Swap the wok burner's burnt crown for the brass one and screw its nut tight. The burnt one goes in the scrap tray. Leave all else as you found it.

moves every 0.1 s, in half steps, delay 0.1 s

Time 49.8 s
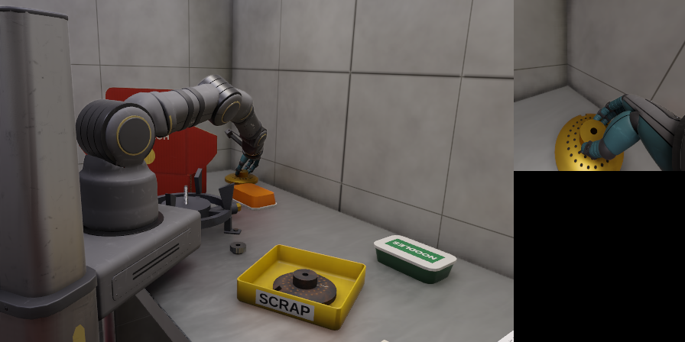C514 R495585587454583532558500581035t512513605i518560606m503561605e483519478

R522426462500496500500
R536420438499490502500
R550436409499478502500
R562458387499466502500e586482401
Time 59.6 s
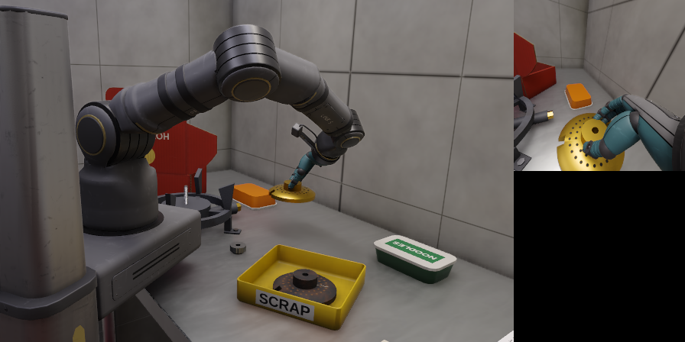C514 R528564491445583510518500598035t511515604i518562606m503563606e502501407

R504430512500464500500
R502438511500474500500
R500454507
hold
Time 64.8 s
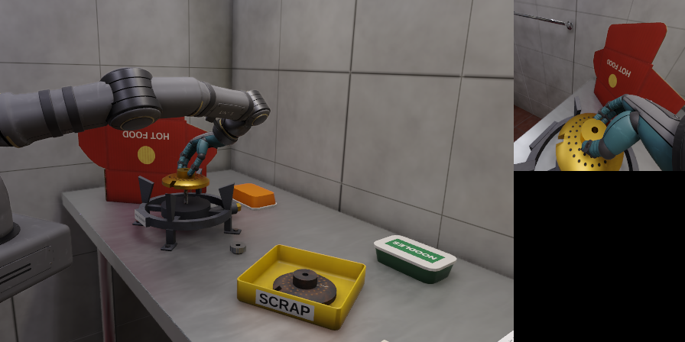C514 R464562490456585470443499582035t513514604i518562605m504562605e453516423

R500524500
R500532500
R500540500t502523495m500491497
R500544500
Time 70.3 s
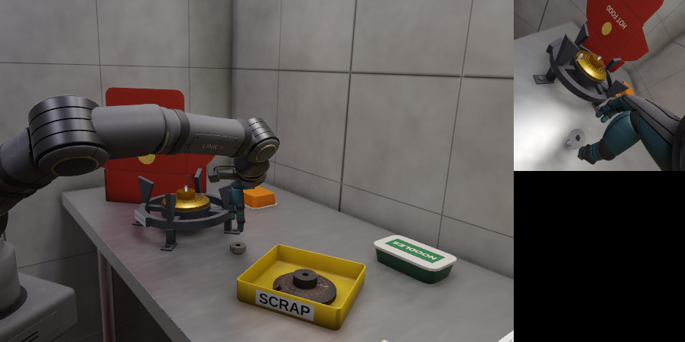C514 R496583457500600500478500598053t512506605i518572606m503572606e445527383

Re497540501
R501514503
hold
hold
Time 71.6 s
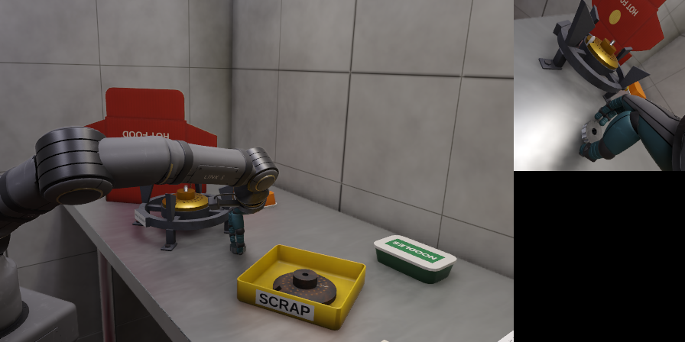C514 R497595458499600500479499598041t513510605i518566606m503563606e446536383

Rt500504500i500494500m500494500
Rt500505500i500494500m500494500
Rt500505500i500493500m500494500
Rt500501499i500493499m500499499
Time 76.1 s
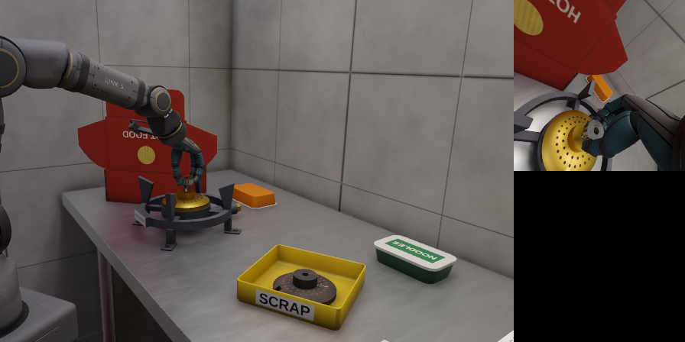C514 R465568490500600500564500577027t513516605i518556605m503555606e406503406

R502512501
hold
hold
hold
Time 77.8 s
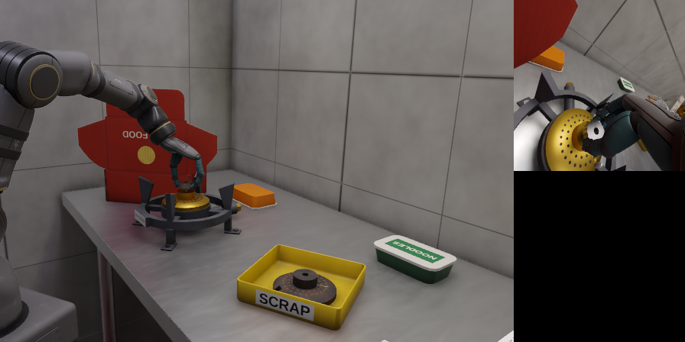C514 R465570489500600500597501477027t512516605i518556605m503555606e417509420

hold
hold
Rt505518495i498488496m501492497
hold
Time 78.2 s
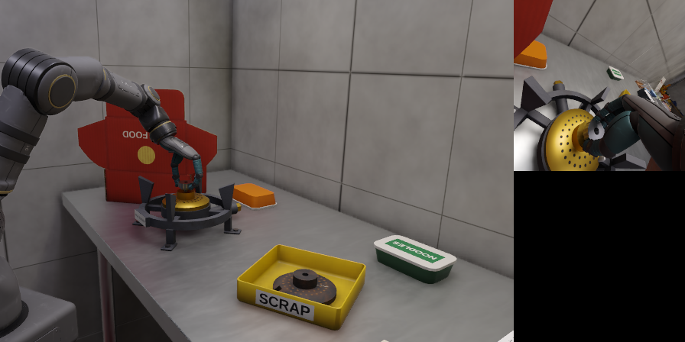C514 R465570489500600500594500466027t511516605i518556605m503555606e418510421

R504502505t503514497i499491498m501494498
R522500514502486501500t500505500i501497500m500498500
R543498526502474501500t499500500i501501500m500501500
R561498523502464501500t501500500i501502500m500502500
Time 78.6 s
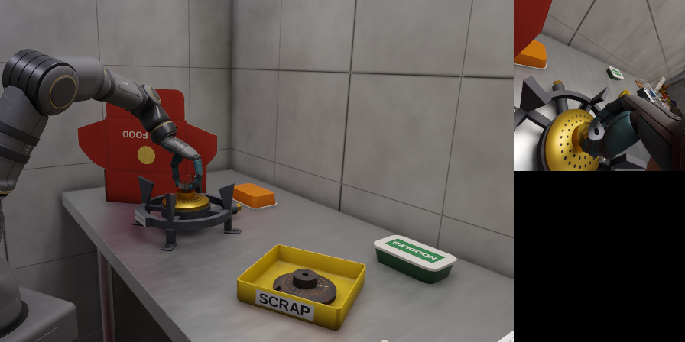C514 R465570490500600500595500469029t510513605i517555606m503555606e419511421

R568500509500460500500t501501500i501504500m500503500
R557500482500456500500t499502500i500504500m500504500
R537500465500454500500t497499500i500507500m500507500
R507500457500454500500t495497499i500508500m500510499
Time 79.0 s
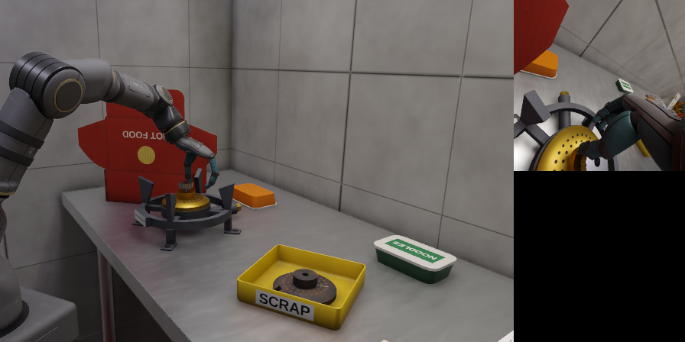C514 R475570492500600501599500489035t517512605i518559605m503559606e420510418

R479500460499454502500t493495499i500506500m500507500
R455502478499456502500t494493499
R441502502500456500500t496490500m501502500
R446502532500456500500t500490500
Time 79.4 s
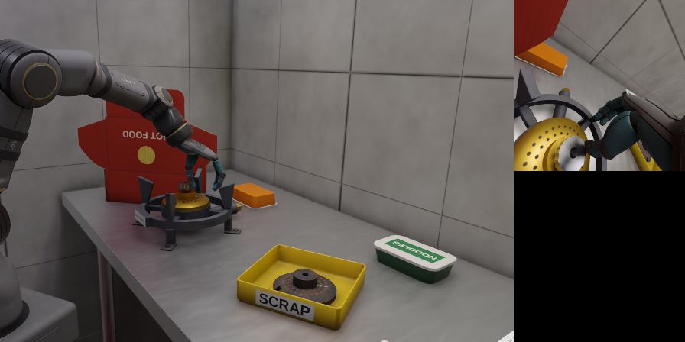C514 R473570486500600500599500512040t508513604i518566605m503566606e412505411

R461502553500456500500t503493500e507502497
R490502563500456500500t505497500
R516502560500456500500t506500500
R536502543500456500500t505502501
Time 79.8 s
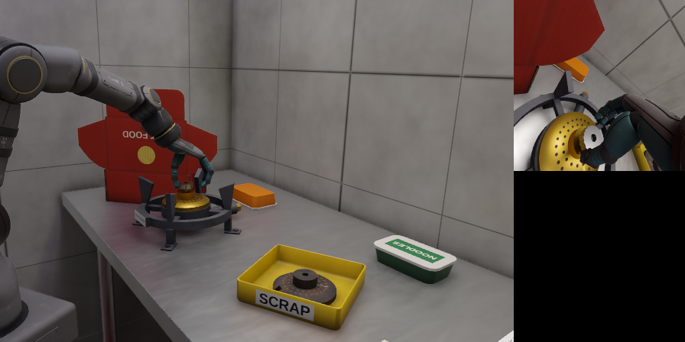C514 R467570493500600500594500534051t510503604i518566605m504567605e414506412

R549502520500456500500t502505500
R549502491500456500500t499506500
R535502468500456500500t496507500
R512502453500456500500t492505500
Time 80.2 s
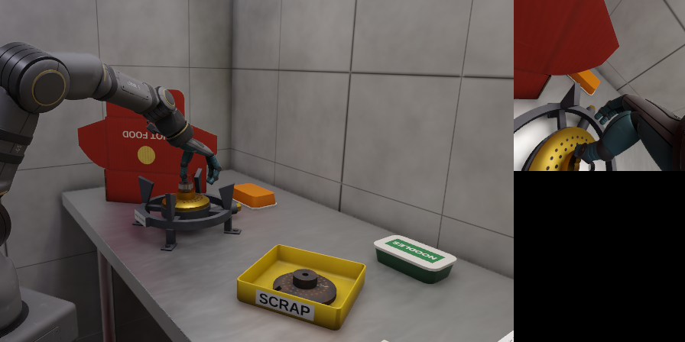C514 R473570497500600500582500557041t523513604i518566605m504567605e420508410

R483502449500456500500t491498501e483488441
R455504466500456500500t490491501e482490447
R439502491501456498500t495489501
R438502522500456500500t498490500
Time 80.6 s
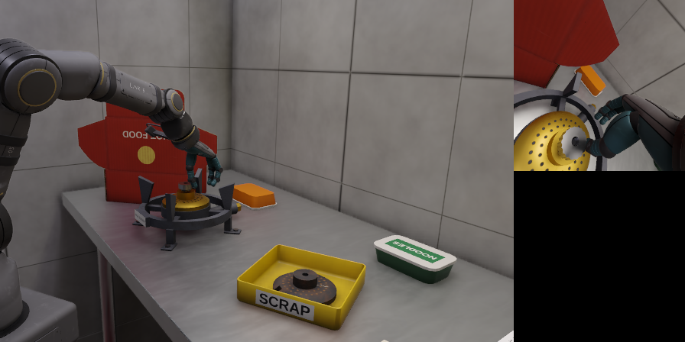C514 R471570491500600500569500573039t508515604i518566605m504567605e418507402

R450502544500456500500t503493500
R474500557502456501500t505497501
R502500559502456501500t506502501
R528502545500456500500t505507501
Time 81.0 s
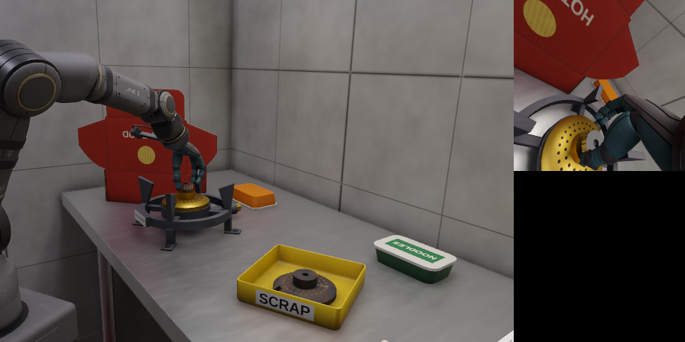C514 R463570498500600500548500588055t513499604i518566605m504567605e425510401

R545504522500456500500t501511500
R546506492500456500500t496511500
R539506466500456500500t492508500
R515508448500456500500t490500500
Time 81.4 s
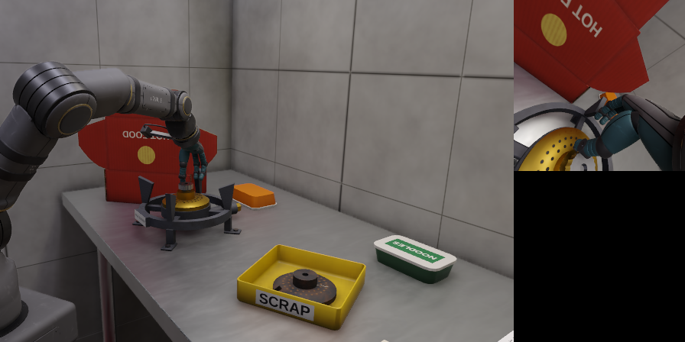C514 R468570501500600500529500596037t520516604i518566605m504567605e436518401

R487506444500456500500t491493500
R456504457500456500500t495490501
R439502477500456500500t499490501
R435502508500456500500t502492501
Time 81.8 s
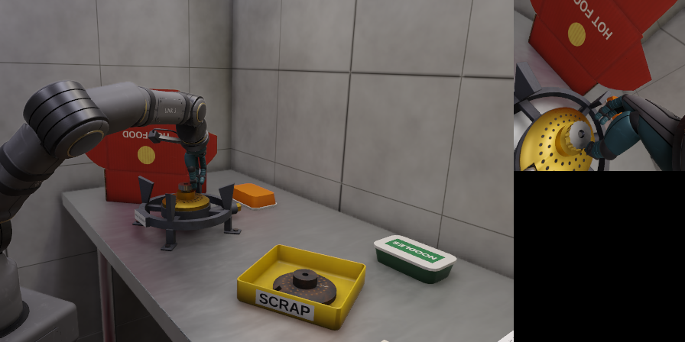C514 R466571492500600500504500600044t506510604i518566605m504567605e440523393

R446502532500456500500t505496500
R468502549500456500500t506501500
R494500556500456500500t505506500e545550563
R524500551500458500500t501510500
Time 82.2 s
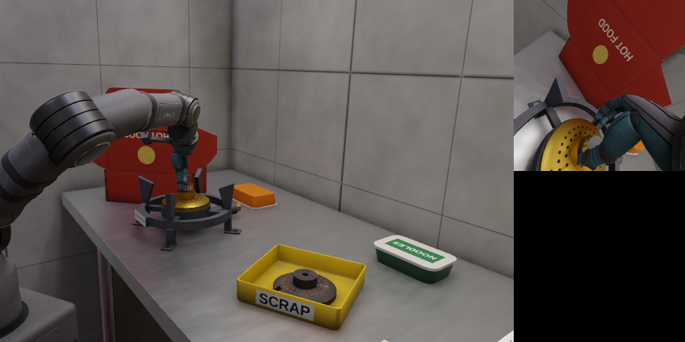C514 R459571496500600500484500599054t515500604i518566605m504567605e444527398

R548502541502456501500t496513500
R557504508500456500500t489517500
R557504475500456500500t479520501
R536504445501454498500t471521502
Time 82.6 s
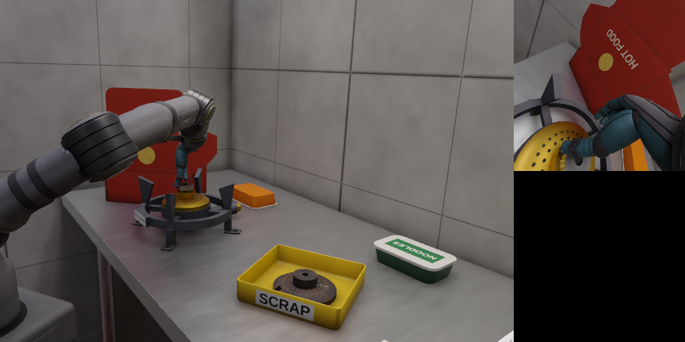C514 R462571500499600500462500593054t542500600i518566605m504567605e449535405

R517504430501456498500t464517502
R509506442501466498500t461508502
Rt462496502
Rt464486502
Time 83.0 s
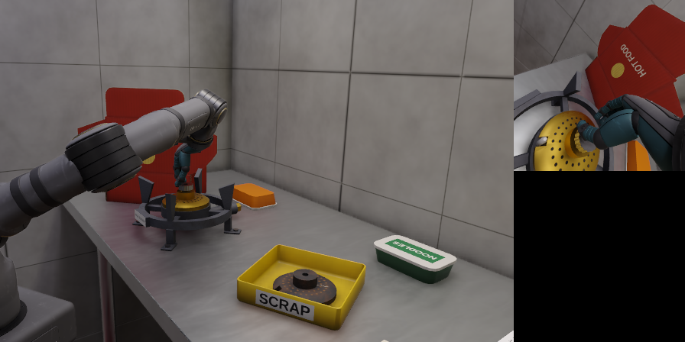C514 R462570491499600500445499584021t531533599i518566605m504567605e450536400

R519506493500494500500t465479502
Rt465473502
Rt465467501
Rt463463499
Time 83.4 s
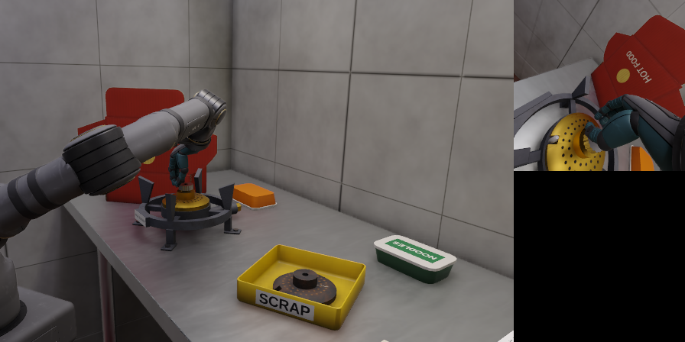C514 R461570490499600500442499582022t524532600i518566605m504567605e450537399

Rt462461496
Rt479480494
Rt513505503
Rt522514506
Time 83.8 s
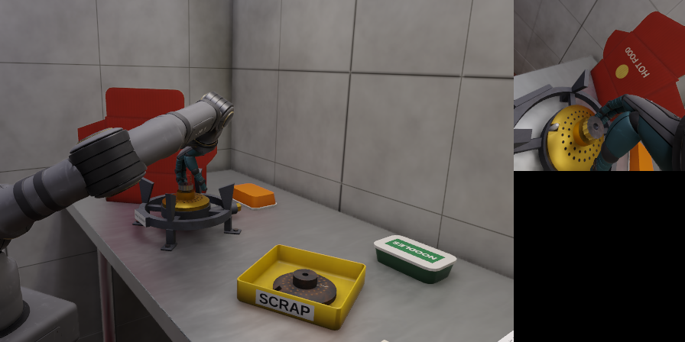C514 R465571490499600500442499582058t490496599i518566605m504567605e451537400

Rt518514504
Rt509508501
Rt504504500
Ri500495500m500495500
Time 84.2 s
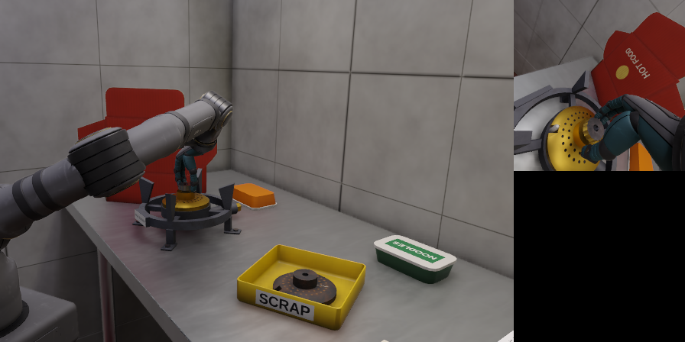C514 R464571490499600500442499582043t511511604i518566605m504567605e451537400

R502500501500502500500t501504500
R502500501500506500500t501504500i500495500m500495500
R502500501500512500500t500504500i500494500m500495500
R502500501500526500500t500504500i500499500m500495500
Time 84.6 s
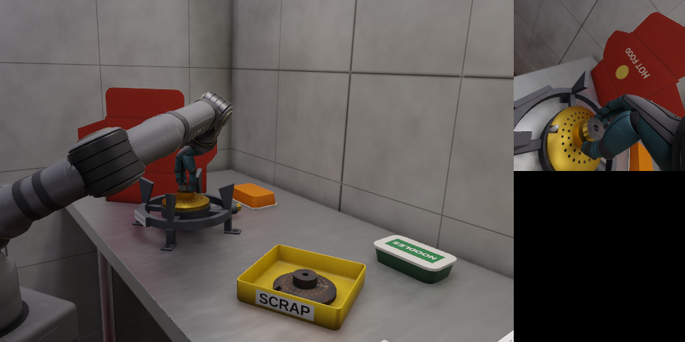C514 R464571490499600500443499582034t513515604i518562606m504561605e450537399

R502500501500548500500t500504500m500495500e481472464
R500500500498578499500t500504500m500495500
R500500500498608499500i499495499m500499499
R500500500500630500500t501511498i499490498m500497499
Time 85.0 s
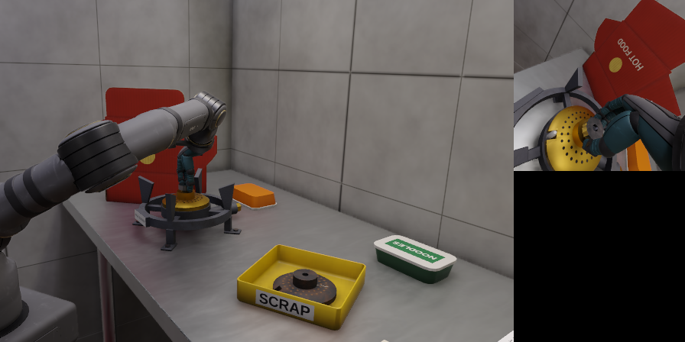C514 R465571490500600500467500595030t513517605i518562606m504557606e445530393

R500500500502642501500t502519495i499486497m500495498
R500502500502648501500t502522493i499486496m500494497e325362548
R499504502500650500500t503523493i499485496m500493497
R499504502500652500500m500493498
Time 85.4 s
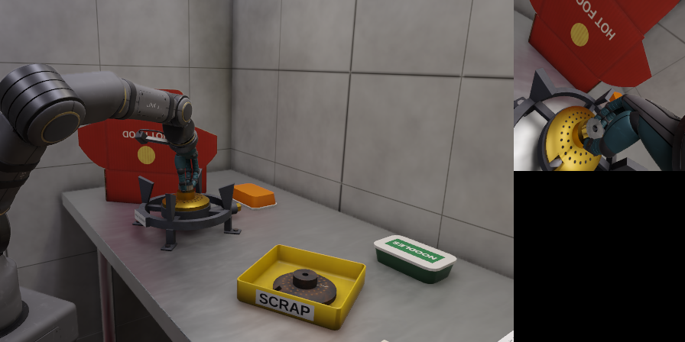C514 R464571489499600499540501592026t511518604i517559605m504556605e422509396

R499500502501652498500
R501498503502650497500
R501498503502644497500e532520564
R502498504501632496500
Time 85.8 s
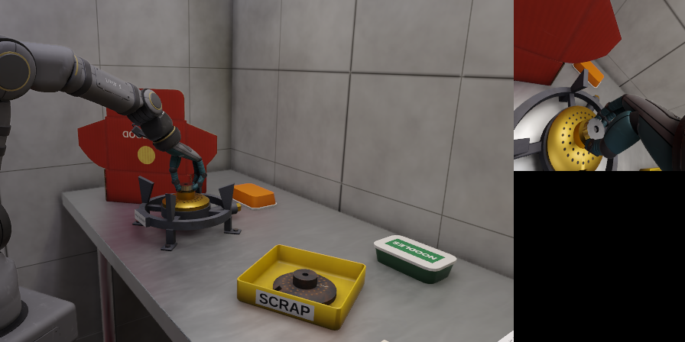C514 R464571489498600500593502536026t508519604i517558605m504557605e410505410

R502500501498614496500t510522494m500492497
R502500501498586496500
Rt515523494i499488497m500491497
R499500502498522499500
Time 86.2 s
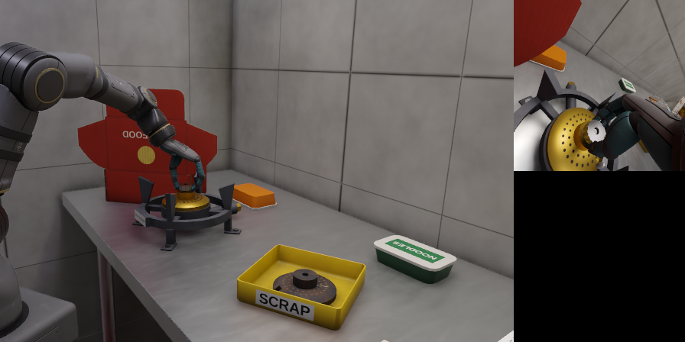C514 R464571490500600501598500480025t503519603i518556605m504557605e418509418

Rt519523494
hold
Rt520523493i498488496
hold
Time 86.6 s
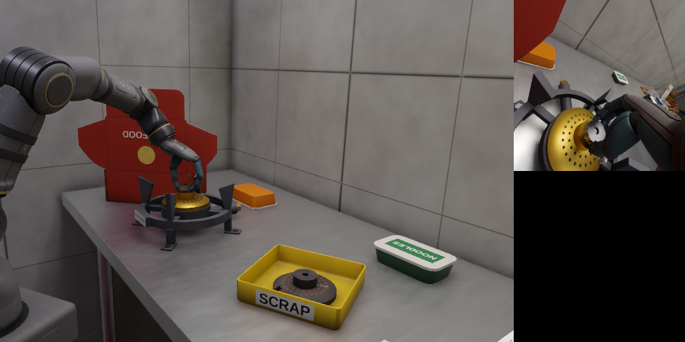C514 R464571490500600500597500476025t503519603i519556605m504557605e418509419

hold
R501500503499492502500t511513498i499493498m500495498
R501500503499480502500t501501500i500499500m500499500
R498500503499460502500t500499500i500501500m500501500
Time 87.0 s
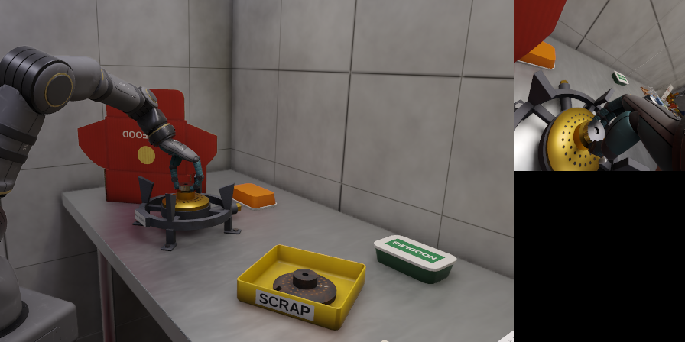C514 R464571490500600500597500477025t503519603i519556605m504557605e418509418

R499500502500440500500t500499500i500502500m500501500
R499500502500412500500t501499500i500502500m500502500e453472448
R500500500500388500500t501498500i500502500m500503500
R500500500500372500500t504493500i499508500m500508500
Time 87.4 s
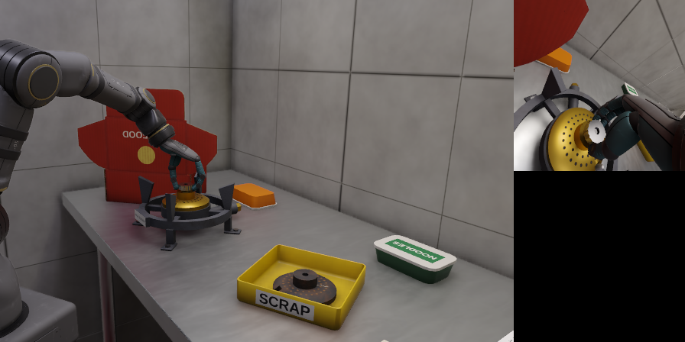C514 R464571490500600500599500511030t503516603i519559606m504560605e412505411

R500502500500368500500t507494501e485490442
R502498501501380498500t507497501m500504500
R504496501504400498500t505500501i499501500
R504492501504434498500t503501500
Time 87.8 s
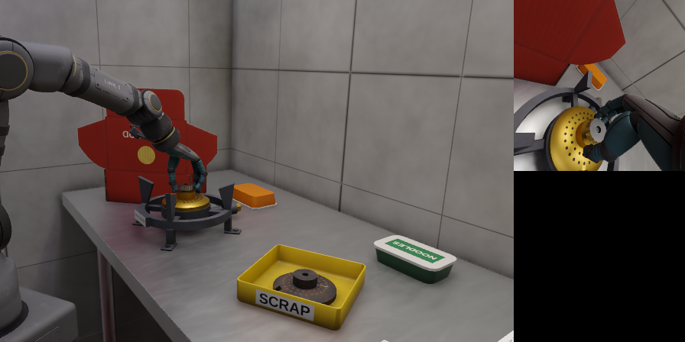C514 R464572490499600499571502570043t510511604i518567606m504566606e412505403

Rt502501500
R502496501503484499500
hold
hold
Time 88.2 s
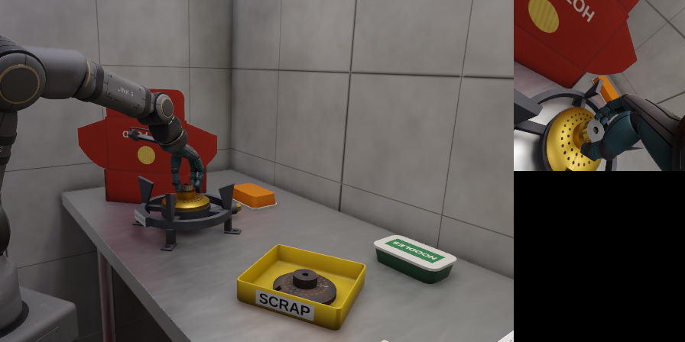C514 R464571490500600500554499584042t512512604i518566606m504566606e417506398

R500500500499500502500
hold
hold
hold
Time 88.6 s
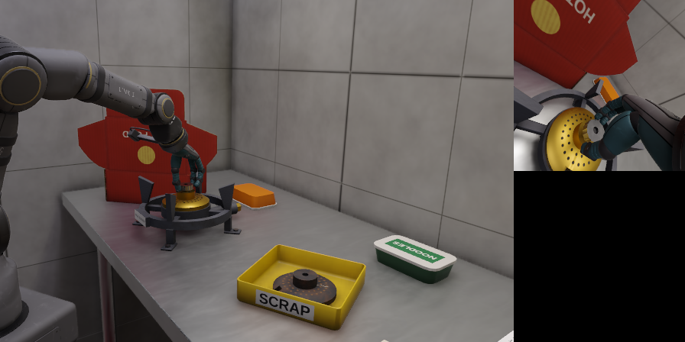C514 R464571490500600500554500584042t512512604i518566606m504566606e417506398

R502500501500502500500t500503500i500497500m500497500
R502500501500504500500t500505500i500495500m500495500
R502500501500510500500i500494500m500494500
R502500501500516500500t500505500i500494500m500494500
R502502501500530500500t500499500i500494500m500494500
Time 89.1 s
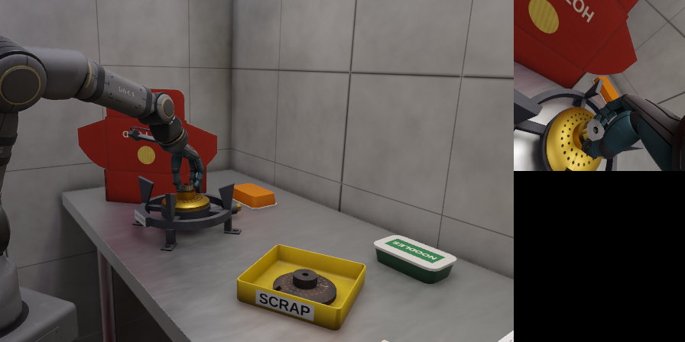C514 R464571490500600500557500582032t512515605i518560606m504560606e416506400

R502502501500544500500i500494500m500494500
R500502500500556500500i500499500m500494500
R500500500500562500500t501510499i500494499m500497499
R501500498500564500500t503527493i499483494m500492496
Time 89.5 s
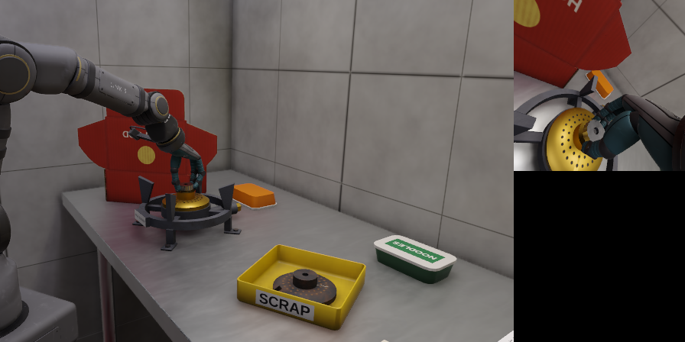C514 R464571490499600500573500568030t512514605i518558606m504556606e408504406

R501498498498560499500t505539484i499474488m500487493
R501498498498546499500t507541481i498472486m500484492
R502498497i500473487
Rt512540481m501485493
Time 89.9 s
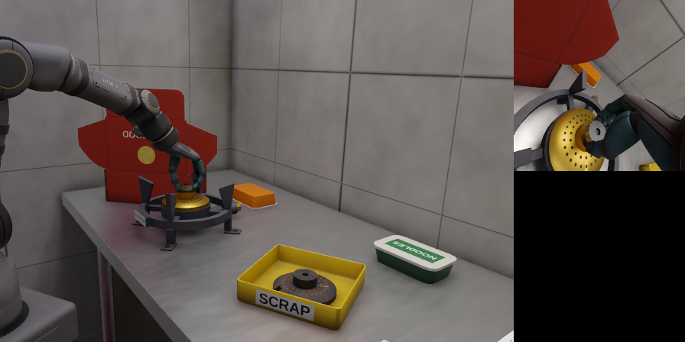C514 R464571490499600500590500545025t506518604i518555605m503557605e407504409

Rt514540482
Rm501484493
R503498495500502500500
hold
Rt515540481
R503498495500500500500t512532489i499480492m501488495
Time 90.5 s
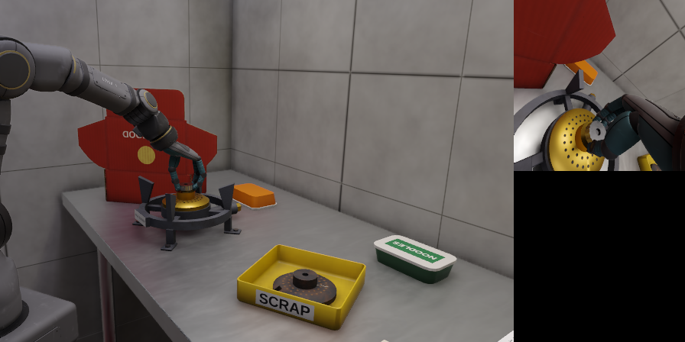C514 R464571491500600501591500542025t505518604i517555605m503557605e407504409

R503498495500492500500t504512498i500493498m500496499
R503498495500482500500t500499500i500501500m500501500
R501498496498466499500t500499500i500501500
R502498497498450499500t500499500i500501500m500502500e500500481
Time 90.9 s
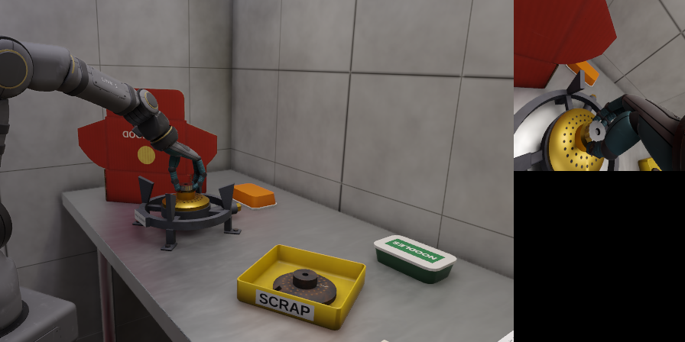C514 R464571490500600500586500551030t506516604i518558605m503559605e406503408

R501500498500430500500t500498500i500501500m500502500
R501500498500416500500t501495500i500504500m500505500e562516445
R503498499502416501500t504494500i500509500m500507500
R503494499503426499500t505497500i500509499
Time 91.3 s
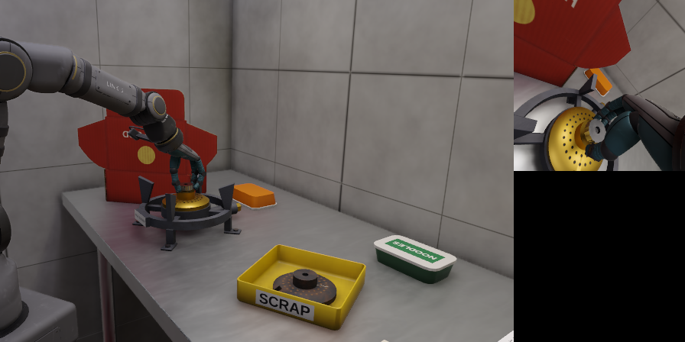C514 R464572490500600499562501578039t507512604i518563605m503563606e412505402

R503494499503450499500t505500501i500504500
Rm501501500
R502498501500488500500t502501500
Ri500499500
